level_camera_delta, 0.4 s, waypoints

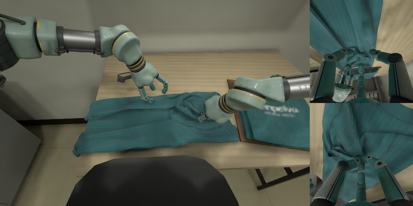R 192 489 334, -18 93 33, 2 34 -94, 0, tips 0 -3 147, 7 3 148, -6 3 148. L 5 428 412, 39 91 10, -43 9 90, 44, tips 0 30 146, 26 -15 147, -26 -15 147. Base. Head -3 50. Camera 538, 0 77 64, 100 0 0

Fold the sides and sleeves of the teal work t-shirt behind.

R500500500500500500557t500533473i460477458m542476455 L541502508492482506501t500500500i500500500m500500500 B500500500 E501500
